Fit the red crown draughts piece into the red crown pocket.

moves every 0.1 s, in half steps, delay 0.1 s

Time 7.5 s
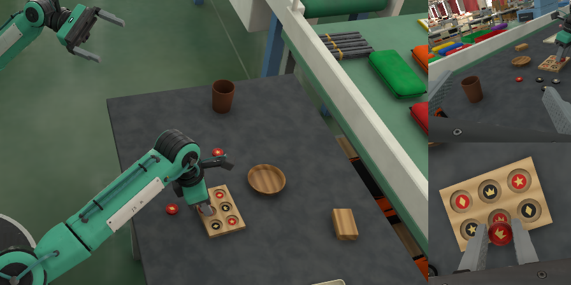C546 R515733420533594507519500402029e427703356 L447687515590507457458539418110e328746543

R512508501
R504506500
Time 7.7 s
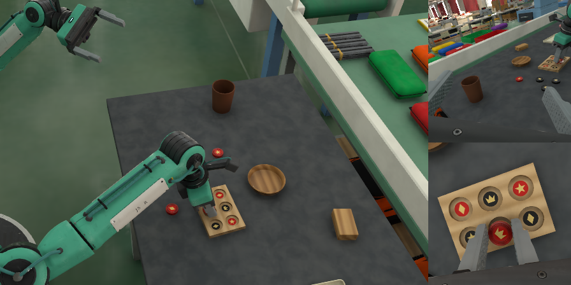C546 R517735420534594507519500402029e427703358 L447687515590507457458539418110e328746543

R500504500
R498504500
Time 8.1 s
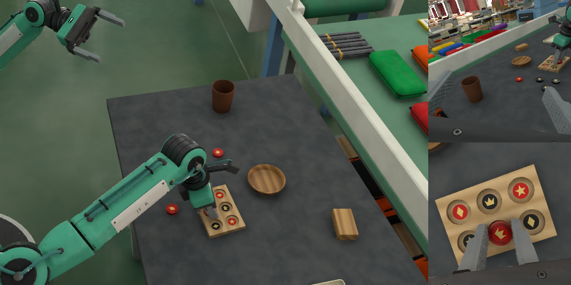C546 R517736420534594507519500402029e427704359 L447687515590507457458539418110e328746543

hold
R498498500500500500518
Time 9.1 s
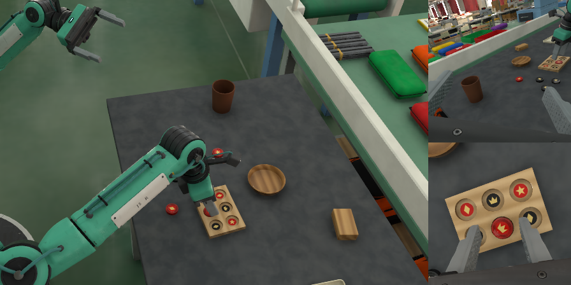C546 R516728420534594507519500402047e428702358 L447687515590507457458539418110e328746543

R474428495
R478454498
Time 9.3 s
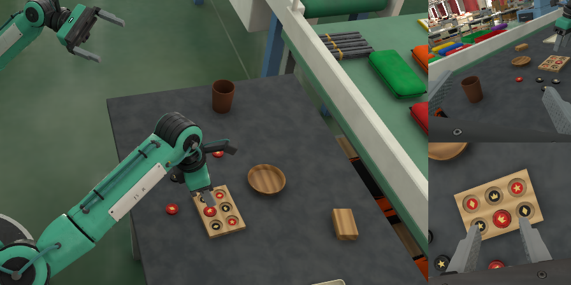C546 R514719420534594507519500402047e430698356 L447687515590507457458539418110e328746543

R490480497
hold
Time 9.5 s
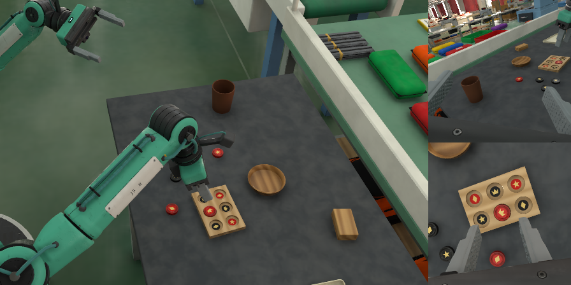C546 R512715419534594507519500402047e430697355 L447687515590507457458539418110e328746543

R498498500
hold
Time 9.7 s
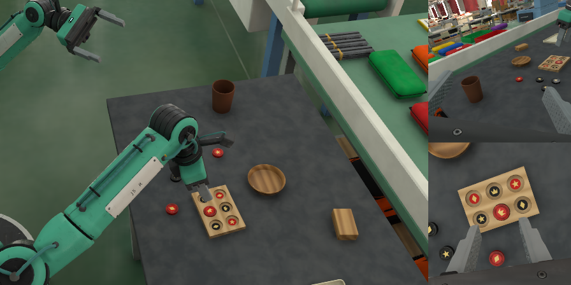C546 R512715419534594507519500402047e430697355 L447687515590507457458539418110e328746543

hold
hold
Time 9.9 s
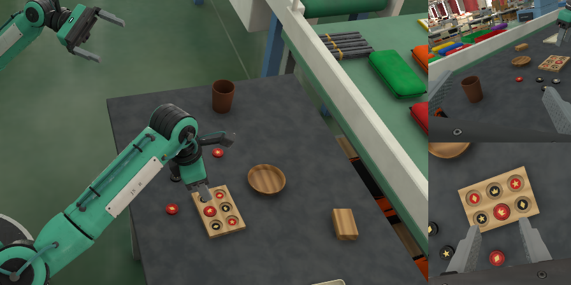C546 R512715419534594507519500402047e430697355 L447687515590507457458539418110e328746543

hold
hold
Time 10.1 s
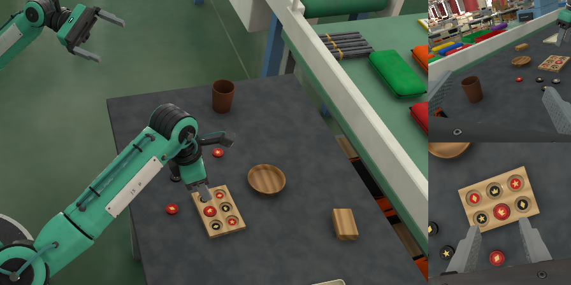C546 R512715419534594507519500402047e430697355 L447687515590507457458539418110e328746543

hold
hold
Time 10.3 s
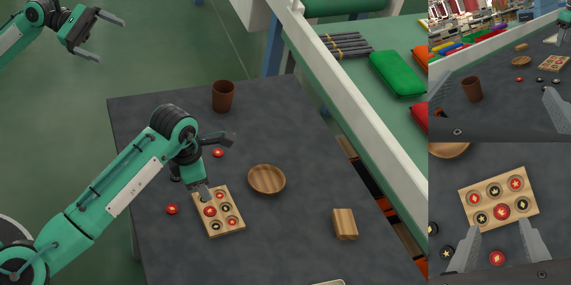C546 R512715419534594507519500402047e430697355 L447687515590507457458539418110e328746543

done
